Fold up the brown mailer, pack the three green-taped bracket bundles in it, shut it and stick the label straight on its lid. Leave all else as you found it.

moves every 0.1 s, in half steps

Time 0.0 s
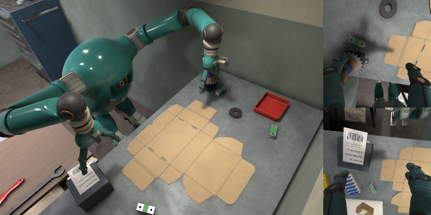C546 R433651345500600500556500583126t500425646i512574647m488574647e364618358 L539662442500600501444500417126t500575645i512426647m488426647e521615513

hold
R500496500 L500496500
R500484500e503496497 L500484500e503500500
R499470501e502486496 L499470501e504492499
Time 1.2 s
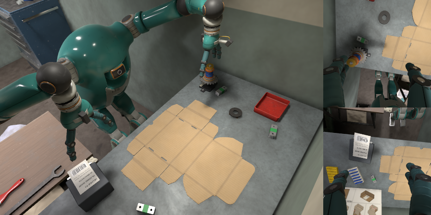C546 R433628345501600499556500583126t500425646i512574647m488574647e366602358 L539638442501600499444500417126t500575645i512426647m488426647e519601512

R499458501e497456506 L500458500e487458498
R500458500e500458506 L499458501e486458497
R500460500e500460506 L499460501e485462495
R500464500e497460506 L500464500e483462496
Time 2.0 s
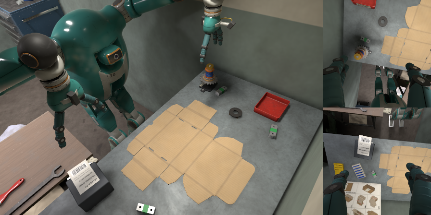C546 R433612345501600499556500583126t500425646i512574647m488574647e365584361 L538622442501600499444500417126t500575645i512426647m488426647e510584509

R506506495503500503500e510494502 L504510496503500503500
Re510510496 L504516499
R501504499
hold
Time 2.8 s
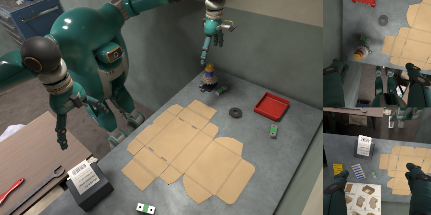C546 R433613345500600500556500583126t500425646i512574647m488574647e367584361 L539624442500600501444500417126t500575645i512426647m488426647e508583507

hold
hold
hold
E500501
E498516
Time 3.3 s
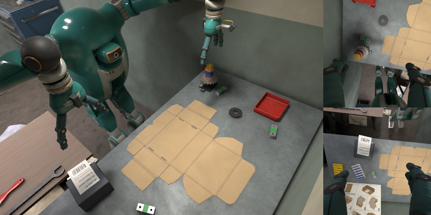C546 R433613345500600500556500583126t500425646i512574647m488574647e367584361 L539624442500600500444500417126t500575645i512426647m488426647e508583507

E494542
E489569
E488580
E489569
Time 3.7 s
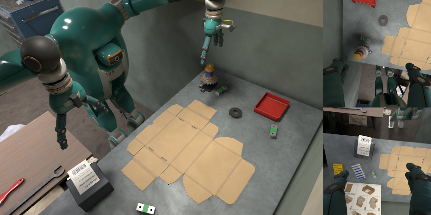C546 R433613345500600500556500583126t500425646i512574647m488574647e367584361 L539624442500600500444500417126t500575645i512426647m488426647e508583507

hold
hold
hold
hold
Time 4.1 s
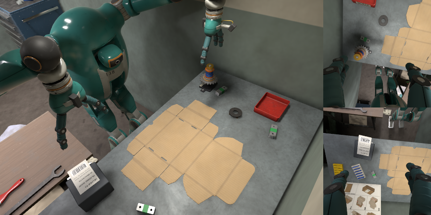C546 R433613345500600500556500583126t500425646i512574647m488574647e367584361 L539624442500600500444500417126t500575645i512426647m488426647e508583508

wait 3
B499499501
B493493506
B484485514
B476477520
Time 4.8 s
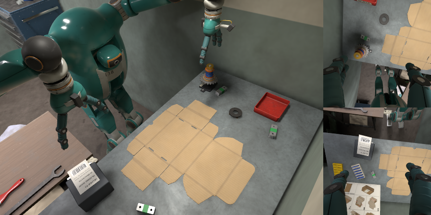C546 R433613345499600500554500584126t500425646i512574647m488574647e365584360 L537625445499600500446500416126t500575645i512426647m488426647e504583509

B471472524
L494496497 B470471525
B473474523
B479479518
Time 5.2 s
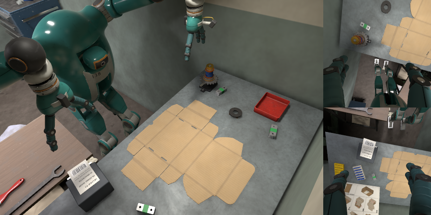C546 R425613344500600500548500588126t500425646i512574647m488574647e358584355 L521624451500600500452500412126t500575645i512426647m488426647e485583513

B488488511
hold
hold
R522524505501486502500 L495524488491500505500t500497500i500503500m500503500 B500500500
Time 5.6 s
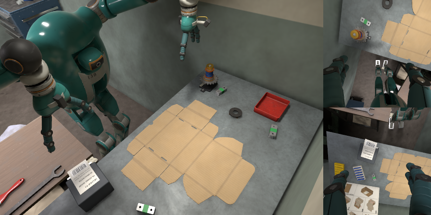C546 R423613344500600500547500588126t500425646i512574647m488574647e356584353 L518624453500600500454500411126t500575645i512426647m488426647e481583514

R534550503503468500500 L475544469482498510500t500489500i500511500m500511500
R544574503503454500500 L456562453475498513500t500488500i500512500m500512500
R558588507503444500500 L453574446469498515500t500490500i500511500m500511500
R569598511503440500500 L454588444466498518500t500493500i500511500m500511500
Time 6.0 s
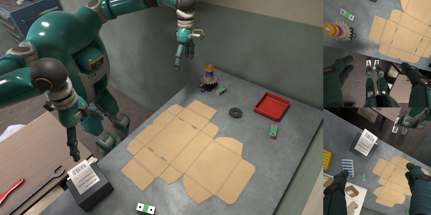C546 R433628345499600502516498599126t500425646i512574647m488574647e363590352 L510637443491598483455481413106t500563646i512439647m488439647e484592520

R570598510503438500500 L453588443464498516500t500494500i500511500m500511500
R566596508503438500500 L449584441464498516500t500495500i500511500m500511500
R563598508503438497500 L446584441463498518500t500494500i500511500m500511500
R564598509503438497500 L442584452462494521500t500493500i500511500m500511500
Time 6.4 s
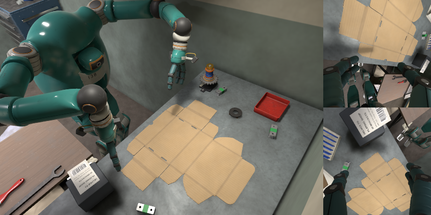C546 R446647347497600504475496597126t500425646i512574647m488574647e376600354 L500653431481590461460456419088t500556646i512451647m488451647e486609525

R566596508503438500500 L435578465461490522500t500492500i500511500m500511500
R563592508503442500500 L421564490458484524500t500491500i500512500m500512500
R556582508502448499500 L406554512453478528500t500491500i500512500m500512500
R536556506502464499500 L395546527451474532500t500491500i500512500m500512500
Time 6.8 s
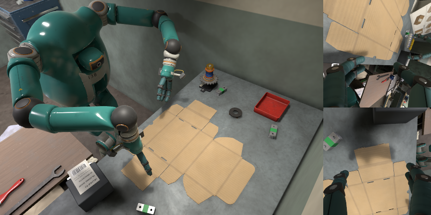C546 R461670349494600505432492573126t500425646i512574647m488574647e391610360 L481669426472566430481425437062t500545646i512466647m488466647e484629540

R518528503499480498500 L392542532450472534500t500491500i500513500m500513500
R507510499499492498500 L389540529450472534500t500489500i500511500m500511500e443594591
R503504500 L391542528451476532500t500488500i500506500m500506500e432598572
L414540522458482522500t500487499i500504499m500504499
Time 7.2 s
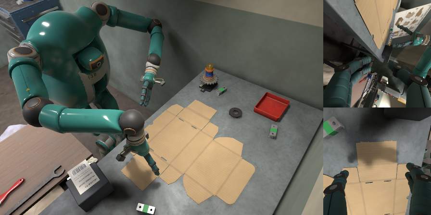C546 R464674349494600505426493567126t500425646i512574647m488574647e394612362 L457677432477529407512406468036t500532646i512479647m488479647e472650560

L440542516466486510500t500490499
L465546511472492497500t500493498i500507498m500507498
L495558509479498478500t500496500i500501500m500501500
L515558506485502469500t500494498i500504499m500504499
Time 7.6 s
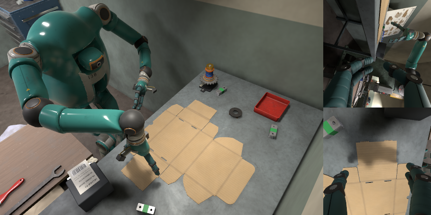C546 R464674349494600505426493567126t500425646i512574647m488574647e394612362 L449685434483510402515402488022t500523645i512483646m488483646e445676565

L517540502491504476500t500501501i500497501m500497501
L508518501497502487500t500500501
Lt500500501
hold
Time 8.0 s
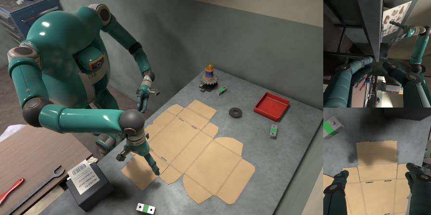C546 R464674349494600505426493567126t500425646i512574647m488574647e394612362 L452692435483507402499400493022t500521645i512481647m488481647e438682562

hold
hold
R497518497
R496536495
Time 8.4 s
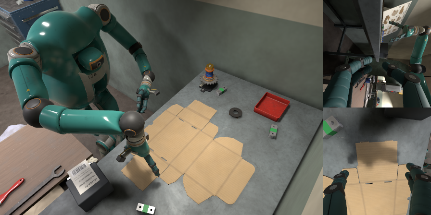C546 R463677349494600505426493567126t500425646i512574647m488574647e394613362 L452692435483507402499400493022t500520645i512481647m488481647e438682562

R496552493 L500502500
R496556493
R498550494
R497540497
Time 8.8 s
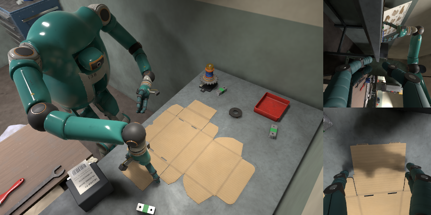C546 R463688348494600505426493567126t500425646i512574647m488574647e394618362 L452692435483507402499400493022t500520645i512481647m488481647e438682562

R496524501
R491512505 L498500501
R488512507500500500500
R485512510499500498500
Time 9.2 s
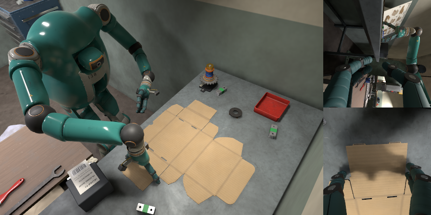C546 R461690349497600503426495567126t500420643i512574647m488574647e392619361 L451692435483507402499400493022t500520645i512481647m488481647e437682562

R486512509497500497500t500505502
R488512507496498495500t500509503i500497500m500497500 L500500500
R490510503497494497500t500511505i500495502m500495502
R489510499498488501500t500510504i500494502m500494502
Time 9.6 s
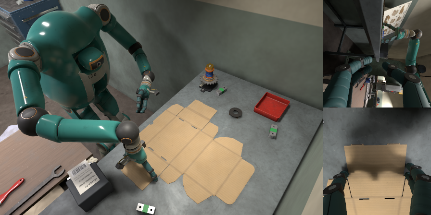C546 R460690350500600500424500565126t500426646i512573647m488572647e387619358 L451692435483507402499400493022t500520645i512481647m488481647e437682562

R485512494498482501500
R479512494500478500500t500507502
R471512503500482500500
R465512514498488501500m500497501
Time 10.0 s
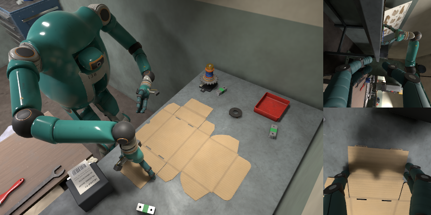C546 R457690350500600501417500555126t500427646i512572647m488570647e384619357 L451693435483507402499400493022t500520645i512481647m488481647e437682562

R459512526
R457514533
R457514536e459490485
R456514534
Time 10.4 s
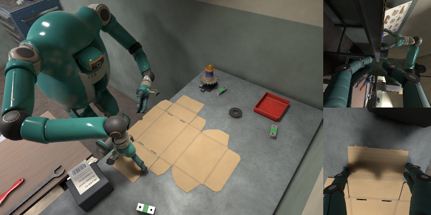C546 R449689356499600500416499554126t500427646i512571647m488570647e377617354 L451693435483507402499400493022t500520645i512481647m488481647e437682562

R460514530
R469512525t500505502i500497501m500499501
R480512517500502500500t500502500i500499500m500499500
R490508510500506500500t500499500i500501500m500501500
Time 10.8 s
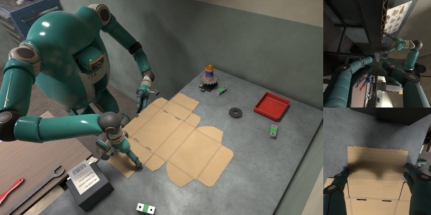C546 R444689361499600500416499554126t500426645i512571647m488570648e372615352 L451693435483507402499400493022t500520645i512481647m488481647e437682562

R496498508500508500500
R502484506500510500500t500502500i500497499m500498499
R514464499506518498500t500502501i500489500m500490500
R531450493516530497500i500489499m500490499
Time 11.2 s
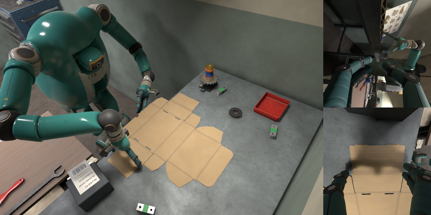C546 R446684361500600504423498564121t500426646i512564647m488564647e372614352 L451692435483507402499400493022t500520645i512481647m488481647e438682562

R548454486529546497500i500489499m500490499
R564462481540558498500i500489500m500490500
R572464477544566497500i500487500m500488500
R573466479546568496500i500487500m500488500
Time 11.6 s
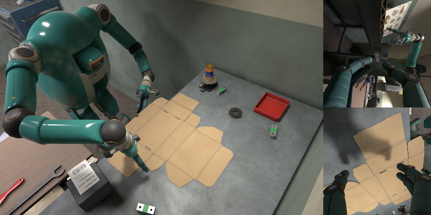C546 R460675358510595531458476587107t500426646i512550647m488551647e380615355 L452692435483507402499400493022t500520645i512481647m488481647e438682562

R570470478547568495500i500488500m500489500
R566472477547568495500i500488500m500488500
R557482471546568496500i500489500m500488500
R544492469546568496500t500507502i500497500m500497500
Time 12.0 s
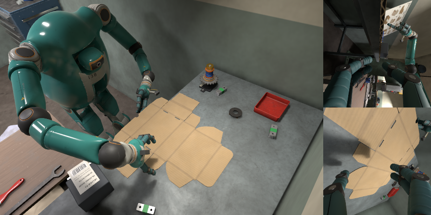C546 R474670353535579551502445584093t500426646i512536646m488537647e388619358 L452692435483507402499400493022t500520645i512481647m488481647e438682562

R530504465546568496500t500522504i500489499m500490499
R522510464546568496500t500506499i500497500m500496500
R518512462546568496500t500507497
R518512462546568496500t500510497
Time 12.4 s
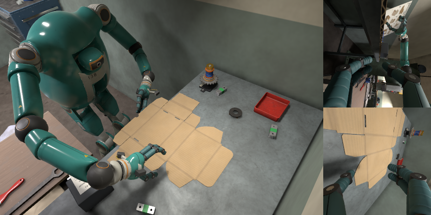C546 R479671345564560548536421549075t500440646i512532646m488533647e381627357 L451692435483507402499400493022t500520645i512481647m488481647e438682562

R516512466545564494500t500518499
R516510472540556495500t500517499
R510506481526538497500t500514500
R506504492513520500500t500511500
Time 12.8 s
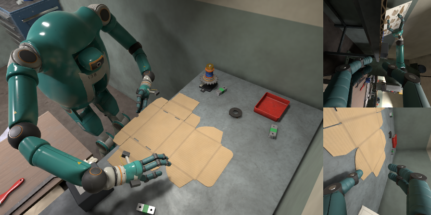C546 R483673339581547535545412514055t500460646i512533646m488533647e372633355 L451692435483507402499400493022t500520645i512481647m488481647e438682562

R503504497506508501500t500510499i500492499m500491499
Rt500503500i500501500m500501500
Rt500501500i500502500m500502500
R500500500499500498500
